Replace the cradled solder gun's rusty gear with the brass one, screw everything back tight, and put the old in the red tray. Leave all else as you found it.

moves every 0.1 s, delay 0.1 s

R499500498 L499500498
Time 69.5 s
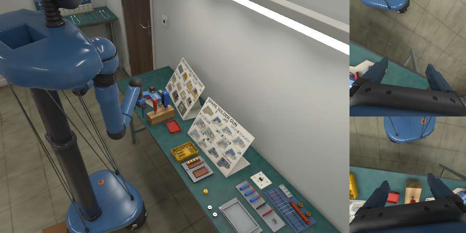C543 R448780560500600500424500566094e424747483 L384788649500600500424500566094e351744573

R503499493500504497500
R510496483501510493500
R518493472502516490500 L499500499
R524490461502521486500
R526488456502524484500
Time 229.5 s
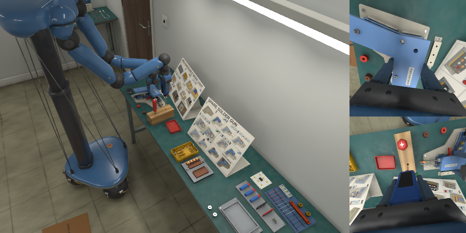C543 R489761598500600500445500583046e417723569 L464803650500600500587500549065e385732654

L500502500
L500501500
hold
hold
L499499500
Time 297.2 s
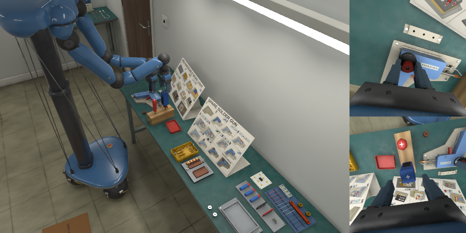C543 R489760598501600500444501583071e417723569 L461805660500600500559500419031e382733657

L500500500500495500500
L500500501500476500500
L500500501499456500500
L500500500499446500500
L500500500500445500500
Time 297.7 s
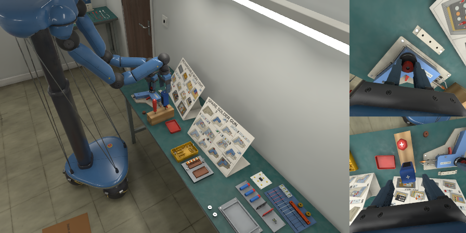C543 R489760598501600500444501583071e417723569 L461805660500600500589499454031e381733657

L500499500500445500500
L500499499500444500500
L499500500500444501500
L500500500500445501500
L500500500500445500500
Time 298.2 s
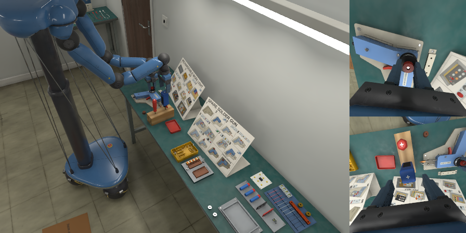C543 R489760598501600500444501583071e417723569 L460805660500600500589500546031e382733657

L500500500500444500500
L499500500500444500500
L500499500500445500500
L500499500500445500500
L500500500500444500500
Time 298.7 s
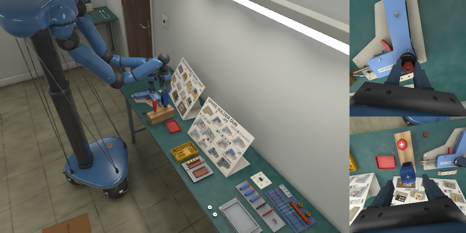C543 R489760598501600500444501583071e417723569 L461805660500600500493500600031e382733657

L500500500500444500500
L500500500500445500500
L500499500500445500500
L499499500500444500500
L499500500500444500500
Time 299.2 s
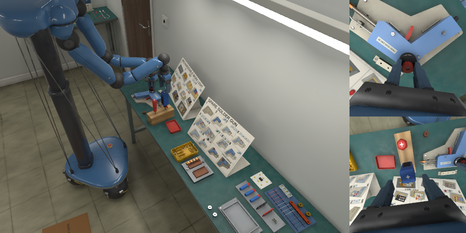C543 R489760598501600500444501583071e417723569 L461805660500600500409500542031e382733657

L500500500500445500500
L500500500500445500500
L500500500500445500500
L500500500500444500500
L500499500500448500488
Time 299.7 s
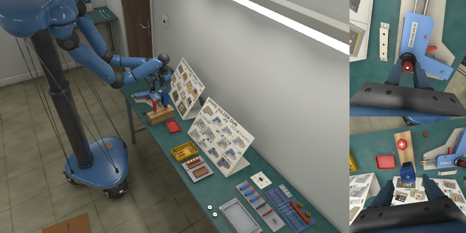C543 R489760598501600500444501583071e417723569 L461805660500600500419500441031e382733657

L500499500500468500500
hold
hold
L499500499500504500500
L499500499500523499492
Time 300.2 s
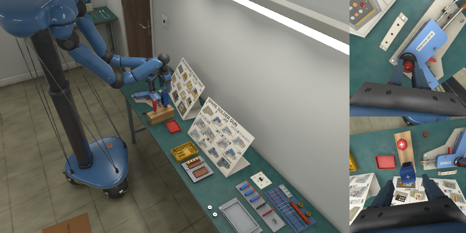C543 R489760598501600500444501583071e417723569 L461805661500600500447500415024e382733657

L499500499500545500500
L499500499500555500500
L499500499500556500500
L499500500500555500504
L499500499500555500500
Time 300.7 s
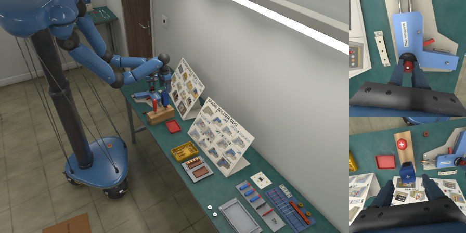C543 R489760598501600500444501583071e417723569 L461805661500600500401500486024e382733657

L499500499500556500500
L499500499500556500500
L499500499500555500500
L499500499500555500500
L499500499500556500500
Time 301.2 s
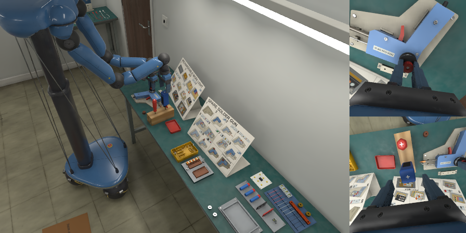C543 R489760598501600500444501583071e417723569 L461805661500600500439500579024e382733657

L499500499500556500500
L499500499500556500500
L499500499500555500500
L499500499500555500500
L499500499500556500500
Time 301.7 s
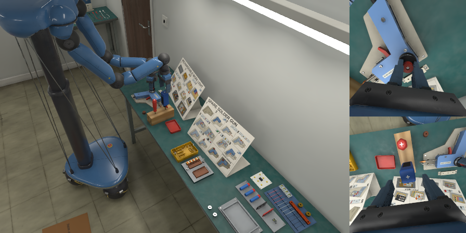C543 R489760598501600500444501583071e417723569 L461805661500600500540500592024e382733657

L499500499500556500500
L499500499500556500500
L499500499500556500500
L499500499500555500500
L499500499500555500500
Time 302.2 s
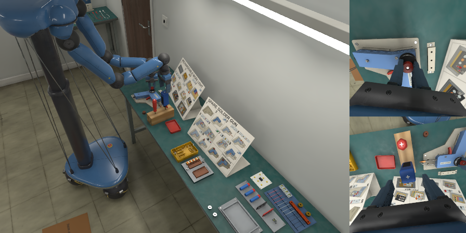C543 R489760598501600500444501583071e417723569 L461805661500600500598500519024e382733657

L499500499500556500500
L499500499500556500500
L499500499500551500510
L499500499500532500507
hold
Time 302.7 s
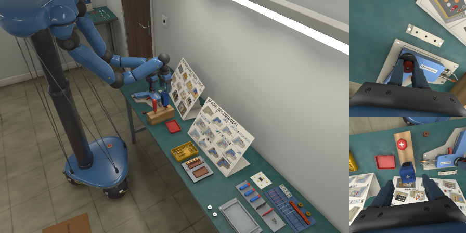C543 R489760598501600500444501583071e417723569 L461805661500600500563500422024e382733657

hold
L500499500500496500500
L500499501500476500500
L500500501500455500500
L500500500500446500500
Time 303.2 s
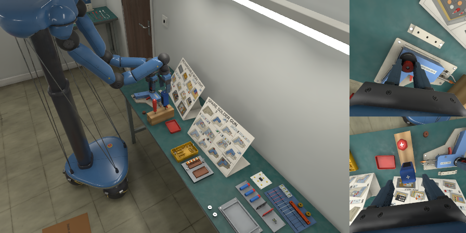C543 R489760598501600500444501583071e417723569 L460805660500600500577500437031e382733657

L500500500500445500500
L500500500500445500500
L500499500500444500500
L500499500500444500500
L500500500500445500500
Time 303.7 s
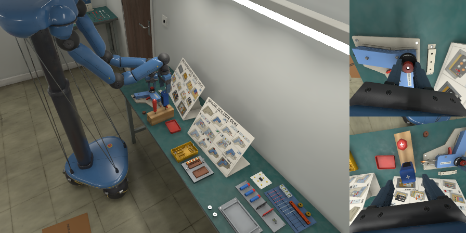C543 R489760598501600500444501583071e417723569 L461805660500600500593500537031e382733657

L500500500500445500500
L500500500500444500500
L500500500500444500500
L500499500499445500500
L500499500499445500500
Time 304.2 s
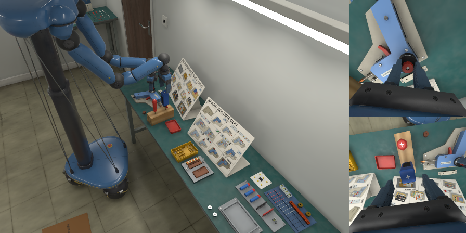C543 R489760598501600500444501583071e417723569 L461806660500600500513500599031e382733657

L499500500500445500500
L499500499500445500500
L500500499500444500500
L500500500500444500500
L500499500500445500500
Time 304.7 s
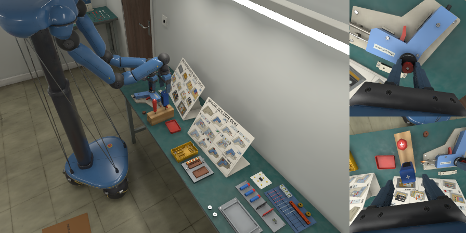C543 R489760598501600500444501583071e417723569 L461806660500600500420500560031e382733657

L500499500500445500500
L500500500500444500500
L499500500500444500500
L500500500500445500500
L500500500500445500500
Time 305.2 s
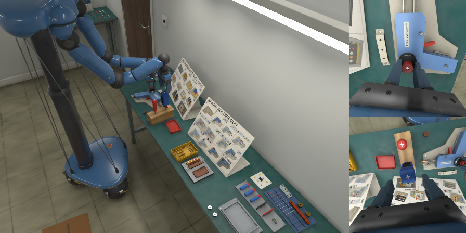C543 R489760598501600500444501583071e417723569 L461806660500600500409500459031e382733657

L500499500500448500500
L499499500500468500500
L500500500500489500500
L500500500
hold
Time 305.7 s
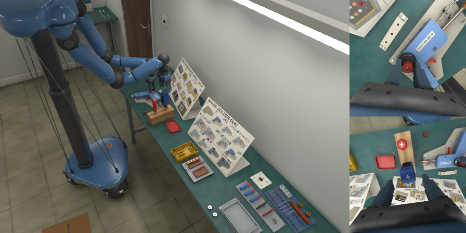C543 R489760598501600500444501583071e417723569 L461806660500600500448500414031e382733657

L499500500500501500484
hold
L500499500
hold
hold
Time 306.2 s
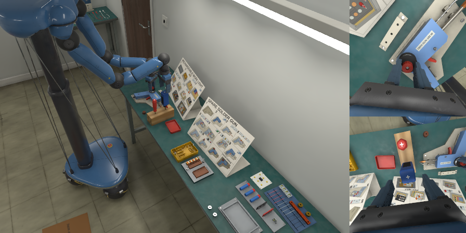C543 R489760598501600500444501583071e417723569 L461805661500600500448500415025e382733657

hold
L499500499500503500500
L499500499500522499500
L499500500500542500500
L499500500500551500500
